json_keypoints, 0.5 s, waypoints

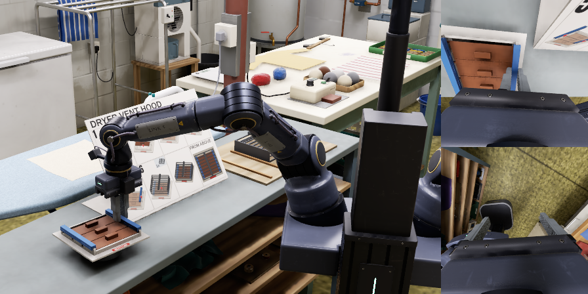R 431 -306 1114, 0 0 -100, 0 -100 0, 110. L -171 637 932, 0 0 -100, 82 -57 0, 12. Base. Camera -1488 173 1690, 91 15 -38, 17 -99 2
{"right": {"points": [431.5, -306.4, 1234.1, 431.3, -241.3, 1114.2, 431.3, -371.3, 1114.0]}, "left": {"points": [-170.4, 637.0, 1051.7, -157.6, 627.9, 931.7, -184.2, 646.1, 931.8]}, "base": [0.0, 0.0, 0.000]}

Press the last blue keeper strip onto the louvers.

{"right": {"points": [430.7, -304.1, 1235.3, 430.6, -239.1, 1115.3, 430.6, -369.1, 1115.3]}, "left": {"points": [-172.8, 637.8, 1058.0, -164.1, 631.9, 938.1, -180.5, 643.3, 938.0]}, "base": [0.0, 0.1, 0.000]}
